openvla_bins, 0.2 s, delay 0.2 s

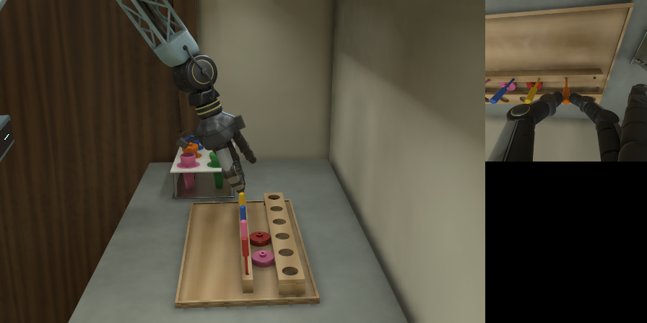R -9 48 1232, 36 90 25, 8 -30 95, 10, tips 0 -18 176, 30 119 162, 0 16 178, -30 121 160. Camera 570, -2 -94 -33

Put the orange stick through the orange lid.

128 112 122 128 128 128 0 128 129 128 128 123 132 128 128 128 128 123 132
